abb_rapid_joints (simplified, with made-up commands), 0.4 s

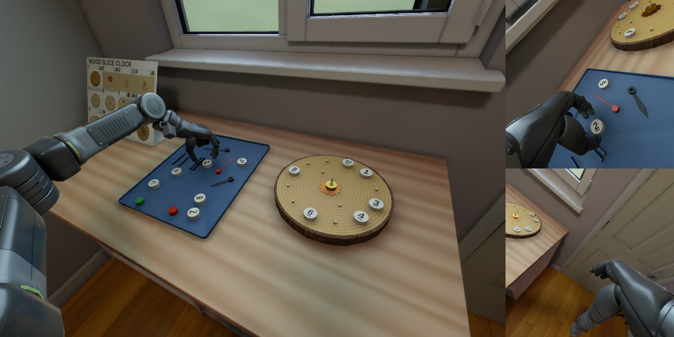R joints 169 81 -90 115 -72 115 -142, 300 -378 362, 1 0 -100, 100 0 1, 96, tips 15 -12 123, 21 106 124, 4 106 125, -13 107 122, -28 104 102. L joints 102 69 -93 67 114 -56 -39, 590 486 38, 0 0 -100, -87 49 0, 38, tips 15 -20 124, 24 -73 125, 6 -73 125, -10 -40 66, -22 -39 60. Torso joints 161. Base. Head 29 30. Camera 172 44 467, 64 41 -65, 47 -88 -9
T_ROB_R: MoveAbsJ [168.6,81.2,-89.6,114.7,-72.1,114.9,-142.4], v10, fine, tool0;
T_ROB_R: g_MoveTo 96.0;
T_ROB_R: Set_thumb [14.9,-12.0,123.1];
T_ROB_R: Set_index [21.1,105.7,124.2];
T_ROB_R: Set_middle [3.9,106.3,125.3];
T_ROB_R: Set_ring [-12.5,106.7,121.6];
T_ROB_R: Set_little [-28.2,104.4,102.2];
T_ROB_L: MoveAbsJ [101.6,68.7,-93.3,66.9,113.6,-56.3,-38.7], v10, fine, tool0;
T_ROB_L: g_MoveTo 38.2;
T_ROB_L: Set_thumb [15.3,-20.0,124.1];
T_ROB_L: Set_index [23.6,-73.1,125.1];
T_ROB_L: Set_middle [6.0,-73.3,125.2];
T_ROB_L: Set_ring [-9.9,-40.3,66.0];
T_ROB_L: Set_little [-21.6,-39.0,59.8];
Set_torso [160.6];
Set_base [0.0,0.0,0.0];
Set_head [28.7,30.4];

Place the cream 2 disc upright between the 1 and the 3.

T_ROB_L: MoveAbsJ [100.8,68.5,-93.5,67.0,113.2,-55.5,-38.7], v20, fine, tool0;
T_ROB_L: g_MoveTo 38.3;
T_ROB_L: Set_thumb [15.3,-19.7,124.3];
T_ROB_L: Set_ring [-10.2,-40.2,66.6];
T_ROB_L: Set_little [-21.3,-38.9,60.2];
Set_head [28.6,30.4];
